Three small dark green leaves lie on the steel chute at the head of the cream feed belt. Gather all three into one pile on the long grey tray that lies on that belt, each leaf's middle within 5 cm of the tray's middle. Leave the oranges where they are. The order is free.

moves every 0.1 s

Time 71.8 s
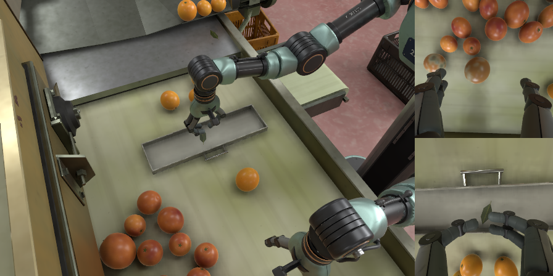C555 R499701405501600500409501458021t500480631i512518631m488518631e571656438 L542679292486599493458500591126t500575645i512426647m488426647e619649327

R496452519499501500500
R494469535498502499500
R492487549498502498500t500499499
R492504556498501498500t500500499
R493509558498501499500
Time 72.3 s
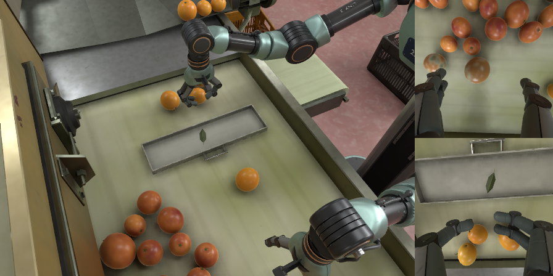C555 R495692426502600497408501460031t500475630i512523631m488523631e567655449 L542679292486599493458500591126t500575645i512426647m488426647e619649327

R495510558499502499500
R497508558499502499500
R499506556
R500505559
R502501558500500501500
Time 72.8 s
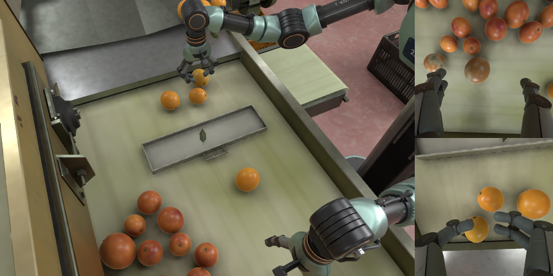C555 R493696456503600495408501462031t500476629i512523631m488523631e567659470 L542679292486599493458500591126t500575645i512426647m488426647e619649327

R504498558
R506496558501499501500
R507493556501499501500
R509490556501499502500
R510487555502498502500
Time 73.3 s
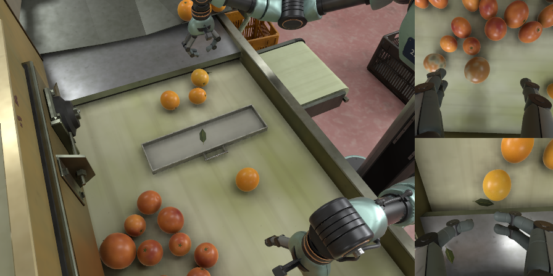C555 R496693485501600496408499460031t500476629i512523631m488523631e571658492 L542679292486599493458500591126t500575645i512426647m488426647e619649327

R512483555503497502500
R513480553503497502500
R515476551503496501500
R517473550504495501500
R518475547505494501500
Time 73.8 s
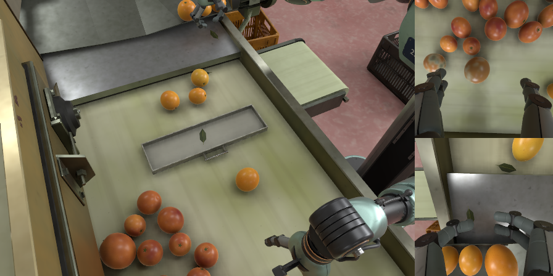C555 R503682512498600502411499454031t500476629i512523631m488523631e579650513 L542678292486599493458500591126t500575645i512426647m488426647e619649327

R518482542505494501500
R514501531504495501500
R508526515502497500500
R504543504
R503547501
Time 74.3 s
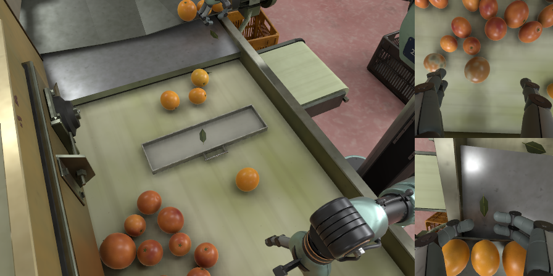C555 R507692523498600507414501448031t500476629i512523631m488523631e587646523 L542679292486599493458500591126t500575645i512426647m488426647e619649327

R503532500
R504514500
hold
hold
hold
hold
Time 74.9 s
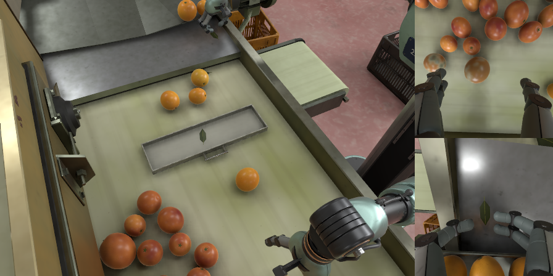C555 R508698524497600507414501448031t500476629i512523631m488523631e589648523 L542679292486599493458500591126t500575645i512426647m488426647e619649327

R500507499
R500514499500501501500
R500516499
R501514499
R501510500
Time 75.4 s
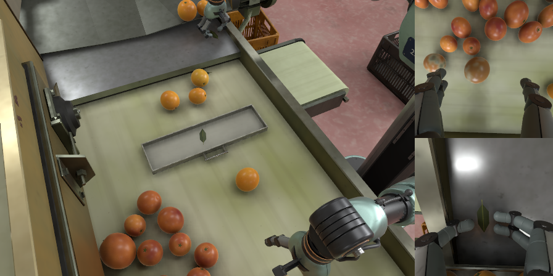C555 R507704523497600507414501449030t500477629i512523631m488523631e589651522 L542678292486599493458500591126t500575645i512426647m488426647e619649327

R502506500
hold
R503502501t500498501
hold
Rt500497501
hold
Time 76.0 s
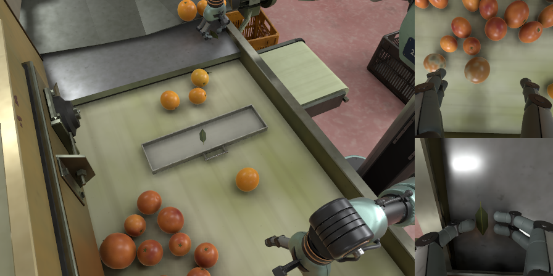C555 R507706523498600507414502449029t500477629i512523631m488523631e588652520 L542679292486599493458500591126t500575645i512426647m488426647e619649327

Rt500496502
R503502501
hold
Rt500496501
Rt500495501
Rt500502501i500495500m500495500
R503502502t500504500
Rt500505500i500495500m500495500
Rt500503500i500495500m500495500
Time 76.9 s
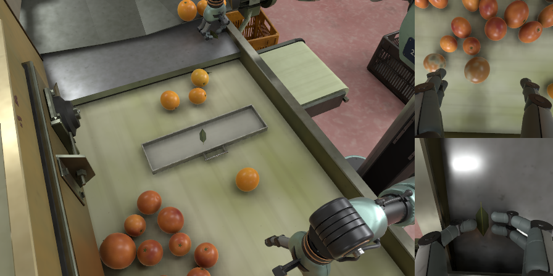C555 R507706523498600507414502449021t500481629i512519631m488519631e588652520 L542679292486599493458500591126t500575645i512426647m488426647e619649327

Rt500502500i500495500m500495500
Rt500502500i500495500m500495500
Rt500503500i500495500m500495500
R502500500t500503500i500498500m500498500
R502501500t500503500i500501500m500501500
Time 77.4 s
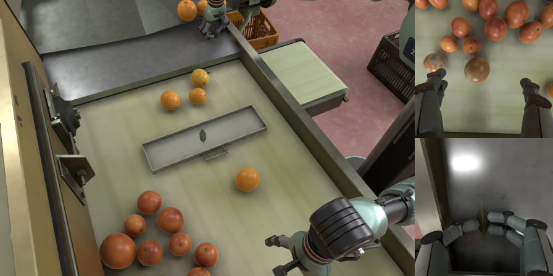C555 R507706523497600507414501449012t500484629i512514631m488514631e589652521 L543679292486599493458500591126t500575645i512426647m488426647e619649327

Rt500503501
R502502500t500503501i500501500m500501500
Rt500503501
Rt500503501
R502503500
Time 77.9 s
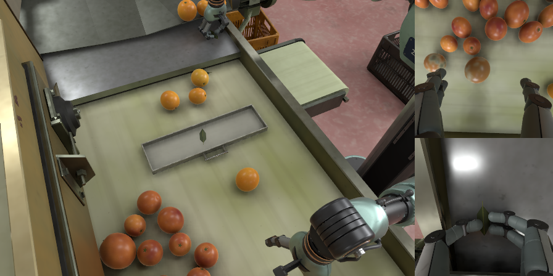C555 R507706523497600507414501449008t500490628i512515631m488515631e589652521 L543678292486599493458500591126t500575645i512426647m488426647e619649327

Rt500501502
Rt500501502
hold
R502502500t500501502
Rt500496502
R501503500t500498501i500497499m500497499
Rt500500499i500496498m500495498
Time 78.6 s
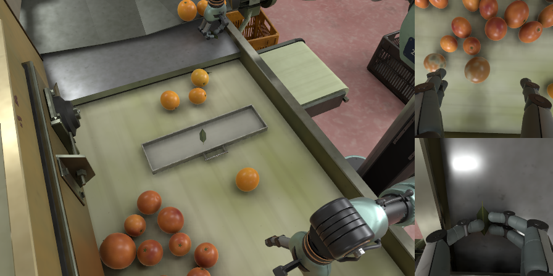C555 R507706523496600507414500449006t500492627i512515630m488514631e589652521 L543678292486599493458500591126t500575645i512426647m488426647e619649327

Rt500502499i500495497m500495497
Ri500496498
Rm500496498
Rt500501501i500498500m500498500
hold
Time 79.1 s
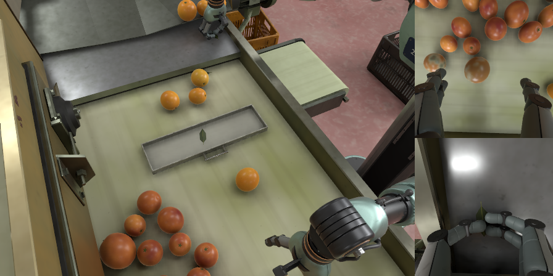C555 R507707523497600507414501449000t500495625i512510628m488509628e588652521 L543678292486599493458500591126t500575645i512426647m488426647e619649327

Rm500499501
Rt500501501i500499501m500499501
R500501499
R498502497t500501501i500499501m500499501
R496502495t500501501
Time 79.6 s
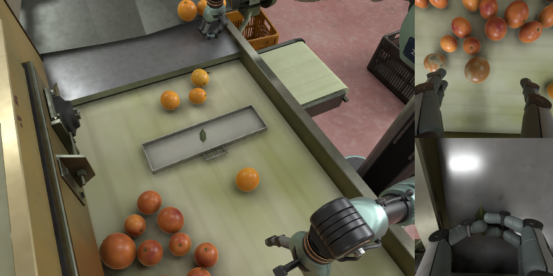C555 R506707523497600507414501449000t500496625i512508628m488508628e588653520 L543678292486599493458500591126t500575645i512426647m488426647e619649327

R495502494i500499500m500499500
R494502493t500501502i500498500m500498500
R494501494
R497500495t500501501
R499500497t500502500i500498500m500498500
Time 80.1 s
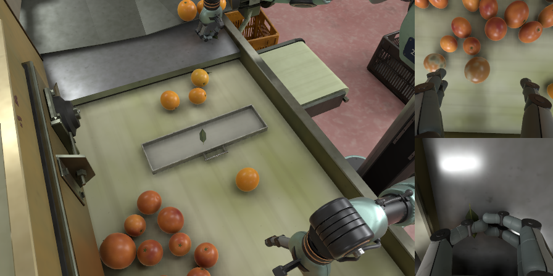C555 R503707520497600507414501449000t500497626i512507628m488506628e585655515 L542679292486599493458500591126t500575645i512426647m488426647e619649327

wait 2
R501499500m500498500
Ri500498500
R502499499
R502499499t500503499
Rm500498499
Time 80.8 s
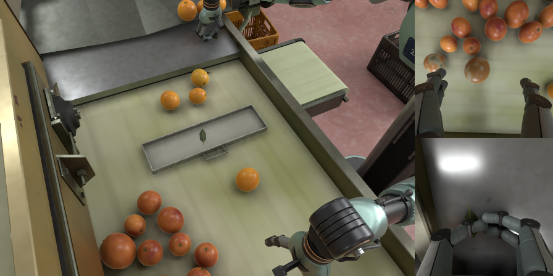C555 R503707520497600507414501449000t500498627i512506629m488506629e584655515 L542678292486599493458500591126t500575645i512426647m488426647e619649327

Rt500502500
R502497500t500499502i500501501m500501501
R502494499
R502491499t500499501
R502489499m500499500
R502486500i500499500
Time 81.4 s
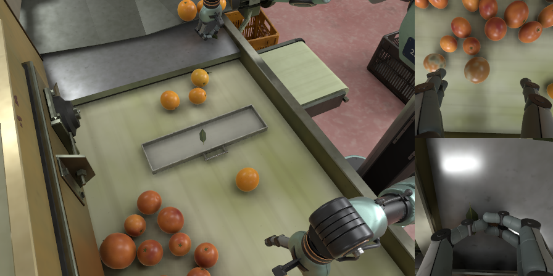C555 R503704520497600507414501449000t500497628i512507630m488507630e584654516 L542678292486599493458500591126t500575645i512426647m488426647e619649327

R501481500
R500474499
R500467499
R500462499
R501461499
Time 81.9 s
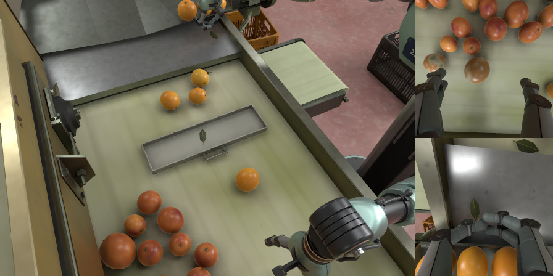C555 R502691520497600507414501449000t500497628i512507630m488507630e582650517 L542679292486599493458500591126t500575645i512426647m488426647e619649327

R503459500
R504460500
R504472500
R503486500
hold
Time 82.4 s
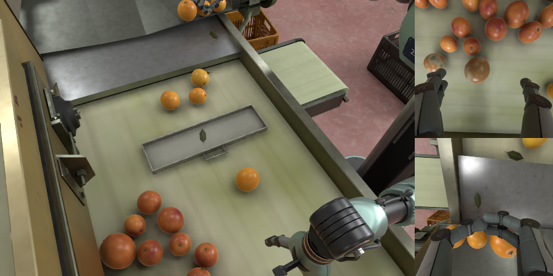C555 R503676520497600507414501449000t500497628i512507630m488507630e580645517 L543679292486599493458500591126t500575645i512426647m488426647e619649327

hold
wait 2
Rt500500503i500498501m500498501
Rt500516506i500501512m500501512
Rt500532506i500504521m500504521
Rt500541498i500501520m500503521
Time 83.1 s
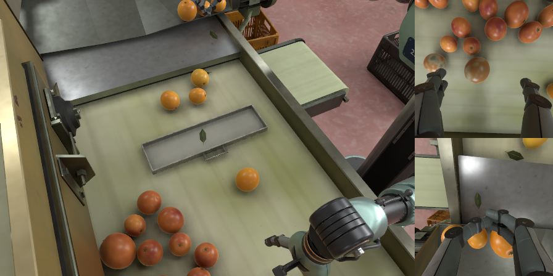C555 R503676520497600507414501449000t500511641i512514648m488514648e580645517 L542678292486599493458500591126t500575645i512426647m488426647e619649327

Rt500533492i500498512
Rt500527485
Rt500520486m500493500
Rt500517487i500490499m500494500
Rm500494500
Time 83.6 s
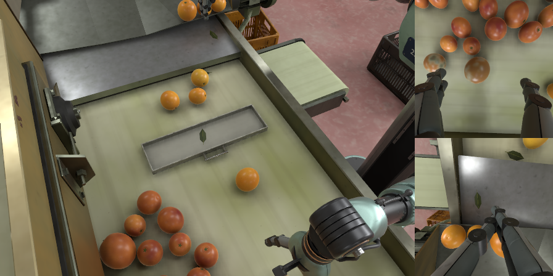C555 R503676520497600507414501449000t500521644i512522657m488523657e580645517 L542679292486599493458500591126t500575645i512426647m488426647e619649327

R502502501503505501500t500516487
R502507502507511502500t500517486i500491499m500494500
R503511503509516504500m500492499
R503512503509517505500t500518485i500490499m500492499
R503512503509517506500t500518485i500489499m500492499
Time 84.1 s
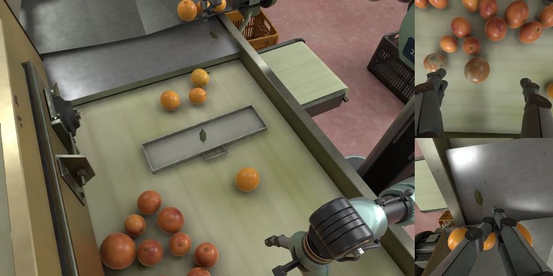C555 R503681522495598520405501469000t500519644i512522658m488522658e582648517 L542679292486599493458500591126t500575645i512426647m488426647e619649327

R503511502509516506500i500492499
R504510502509516507500t500519483i500490499
R504510501508516508500t500519483
R504510501508516509500t500519482m500494499
R504510501508516509500i500491499
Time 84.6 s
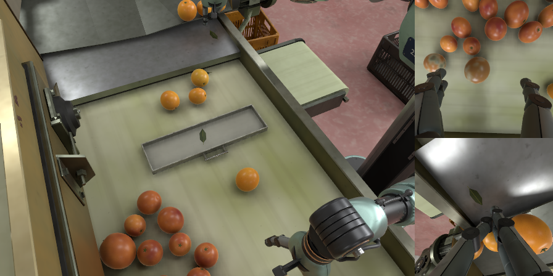C555 R504687523490592537401490497000t500518644i512520658m488521658e585652518 L542679292486599493458500591126t500575645i512426647m488426647e619649327

R504509501507515510500t500521481i500492499
R504508500507514511500t500521481m500496500
R505508500507514512500t500519482i500493499
R505508499506514513500t500519481
R505507499505513514500t500517483i500493499
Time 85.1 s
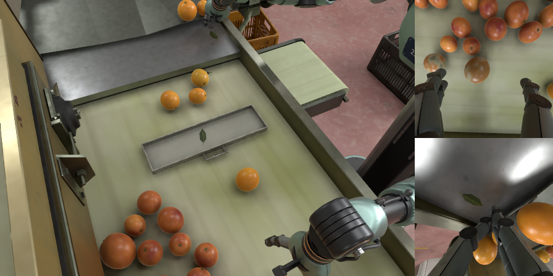C555 R505691524484585550406472518000t500518643i512520658m488521658e589657518 L542679292486599493458500591126t500575645i512426647m488426647e619649327

R505506498504512514500t500519481
R506506497504512515500t500519482
R507506497504512515500t500519481
R507506496503512516500t500518482m500497500
R506505496502511516500t500519481
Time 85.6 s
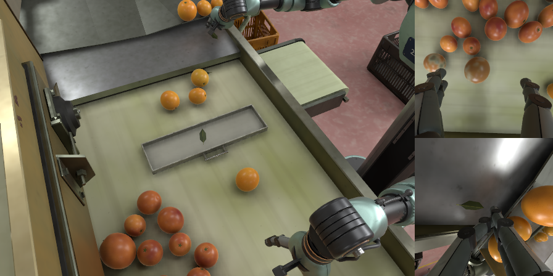C555 R507695523475576560422447534000t500517642i512520657m488521658e595661519 L542679292486599493458500591126t500575645i512426647m488426647e619649327

R507504495501510517500t500518482
R507504495500509518500
R508504494500509518500t500517483
R508503493499509518500t500518483
R509502492498508518500
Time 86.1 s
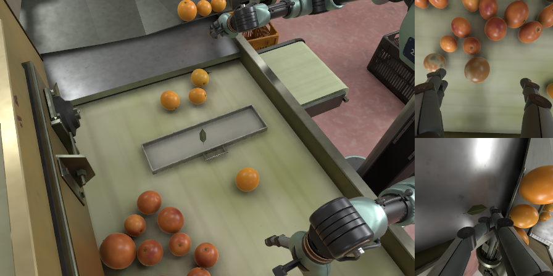C555 R510697519462565566452425545000t500517641i512519657m488521658e601665520 L542678292486599493458500591126t500575645i512426647m488426647e619649327

R509501492498507518500
R507501495498505513500t500516484
Rt500518483
Rt500516485
R501498500t500518483
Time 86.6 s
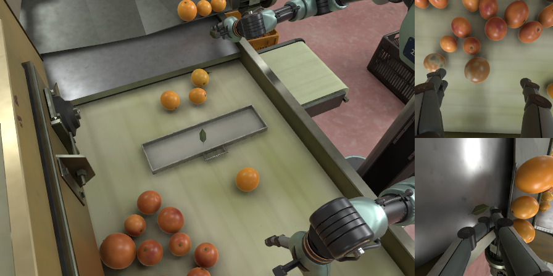C555 R512698518456560567466420550000t500517641i512519657m488521658e605666521 L542679292486599493458500591126t500575645i512426647m488426647e619649327

hold
R500499499499505500500
R498500498499512501500
R496501497498517501500m500497500
R496501497498518501500t500519482
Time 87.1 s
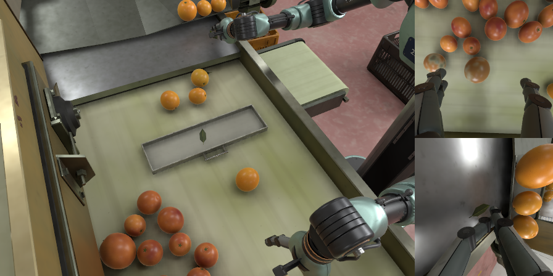C555 R510699517468562572476421556000t500518641i512519657m488522658e601673512 L542679292486599493458500591126t500575645i512426647m488426647e619649327

R496501497497518501500t500516485
R496501497497518501500t500517484
R496500498498518501500
R496500499498518501500
R495501499498518501500
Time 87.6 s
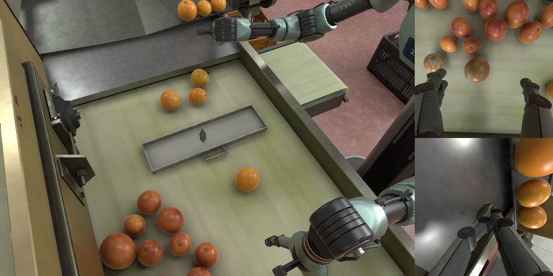C555 R508700517492565576497424565000t500517641i512519657m488522658e590676497 L542679292486599493458500591126t500575645i512426647m488426647e619649327

R495501499498518501500
R495501500498518501500
R496501500497518502500
R496502501497517502500
R496503501498517501500t500520481
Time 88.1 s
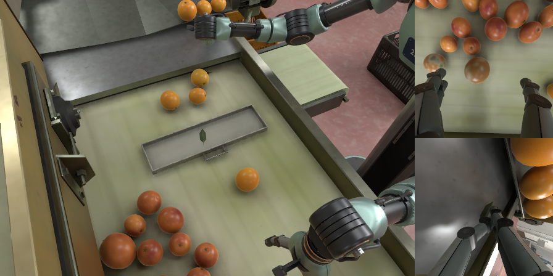C555 R506702517514568572519427565000t500518641i512519657m488522658e578669486 L542679292486599493458500591126t500575645i512426647m488426647e619649327

R497504500498513501500t500518484
R499506500499507501500
R501505501t500518483
hold
hold
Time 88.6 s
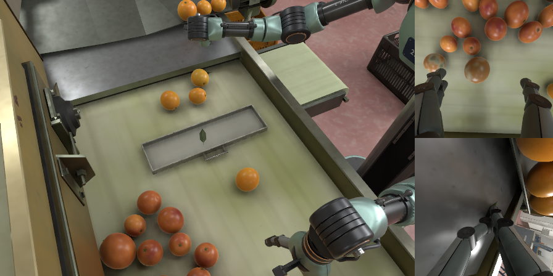C555 R505704517521569569526428564000t500518641i512519657m488522658e573665482 L542678292486599493458500591126t500575645i512426647m488426647e619649327

hold
Rt500518484
Rt500518484
R502501500t500518483
Rt500517485
Rt500520482
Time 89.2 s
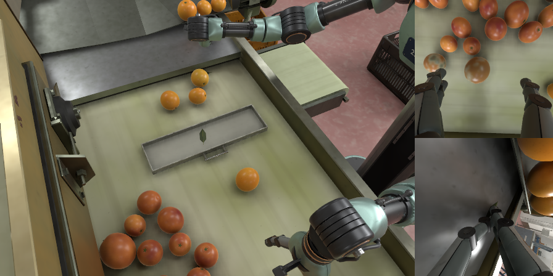C555 R505704517520569570526428564000t500518641i512520657m488522658e573665482 L543679292486599493458500591126t500575645i512426647m488426647e619649327

Rt500517484
hold
R500500497t500517484
R498500493t500516485
R496501488t500517484
R495501484t500518483
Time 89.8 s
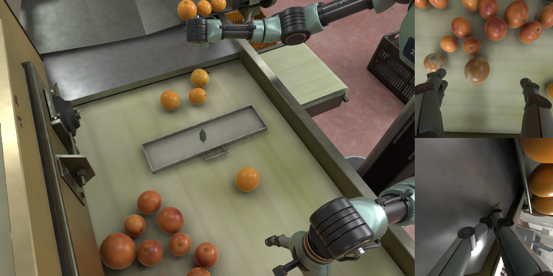C555 R504705514520569570526428564000t500518641i512520657m488523658e571664479 L543678292486599493458500591126t500575645i512426647m488426647e619649327

R494500482t500517484
R492501480i500494499
R494500485
Rt500516485
Rt500516486
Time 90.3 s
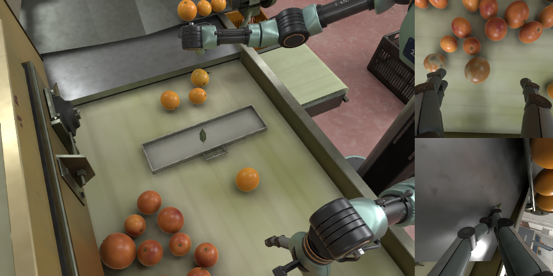C555 R500705507521569570526427564000t500519641i512520657m488523658e568660473 L542679292486599493458500591126t500575645i512426647m488426647e619649327

Rt500517485
R502499500t500516487
R502496499500499500500i500494499
R503492499499497500500
R504488497499492500500
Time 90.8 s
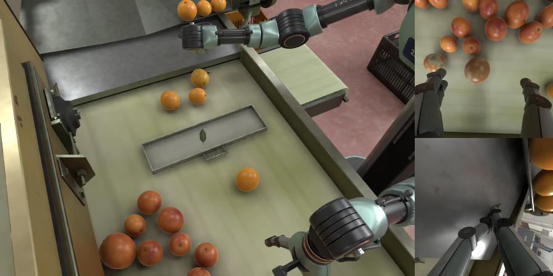C555 R500704506519569570524428565000t500518641i512520657m488523658e569662473 L542679292486599493458500591126t500575645i512426647m488426647e619649327

R506487495500486500500
R508489492500483499500t500517485
R508492491500482499500t500516486
R507495490500481499500
R507498490500480499500t500517485
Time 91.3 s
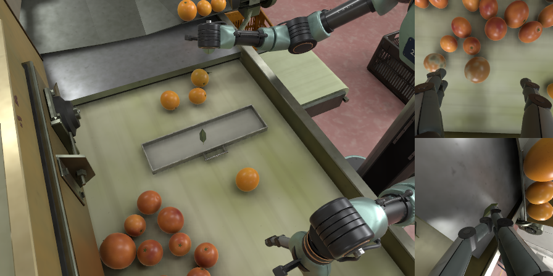C555 R503700503499569572504428569000t500518641i512520657m488523658e579673479 L543679292486599493458500591126t500575645i512426647m488426647e619649327

R507499490499480499500t500516486
R507500490499481499500t500517485
R506501490500481499500
R506501491500482499500
R506501491500481499500
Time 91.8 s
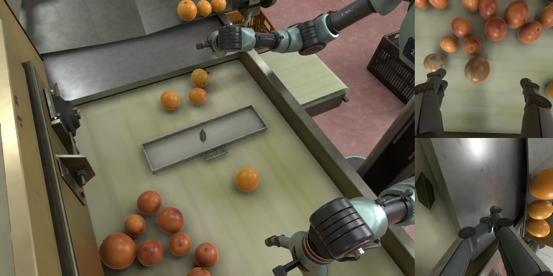C555 R505701497476570567478429567000t500518641i512520657m488523658e590680487 L542679292486599493458500591126t500575645i512426647m488426647e619649327

R506500492500481499500t500517484
R506501492499481499500t500517485
R506500492499481499500
R506500492500481499500t500517485
R505500493500481499500
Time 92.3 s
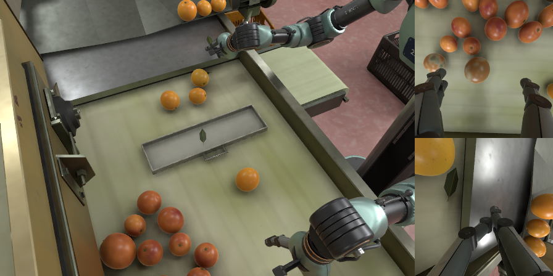C555 R507701493456571555456430556000t500519641i512520657m488523658e600682497 L542678292486599493458500591126t500575645i512426647m488426647e619649327

R504501493499481499500
R504501493499481500500t500517484
R504501493499481500500t500517485
R504500494499481499500
R504500494500480499500
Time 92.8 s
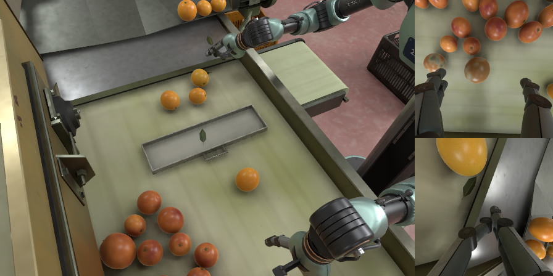C555 R508702489441572537439431538000t500519641i512520657m488523658e606675513 L542678292486599493458500591126t500575645i512426647m488426647e619649327

R504500494500480499500t500516486
R503500494499480499500t500516487
R502500494499481499500t500517486
R502500495499481499500t500516487
R502501495499481499500
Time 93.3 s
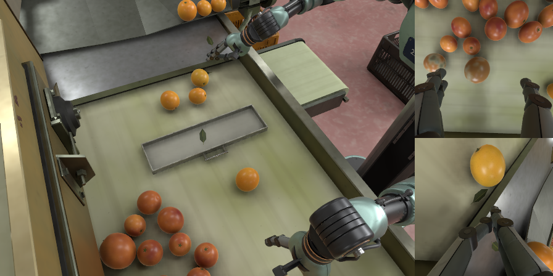C555 R508703485433573514428432515000t500519641i512520657m488523658e607657530 L542679292486599493458500591126t500575645i512426647m488426647e619649327

R501500495500481499500t500517485
R501500495500481499500t500516486
R501499496499486499500
R502499497
Rt500517485
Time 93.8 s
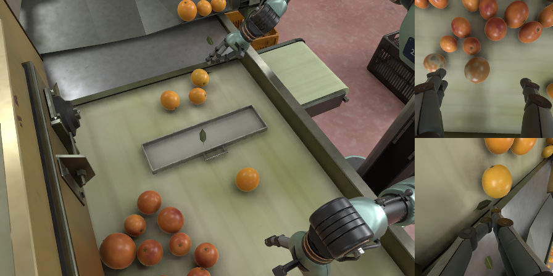C555 R508704482433574496426433497000t500519641i512520657m488523658e602635537 L542679292486599493458500591126t500575645i512426647m488426647e619649327

R502498500
hold
hold
R502498501t500517484
Rt500517485
R503497501
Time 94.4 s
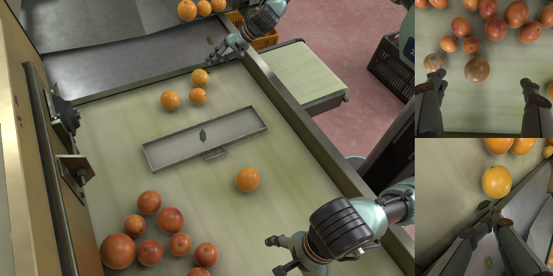C555 R508704482433574496426433497000t500519641i512520657m488523658e602635537 L542679292486599493458500591126t500575645i512426647m488426647e619649327

Rt500516486
Rt500517486
Rt500516486
R501500501500498500500
R500506500498494500500t500517485
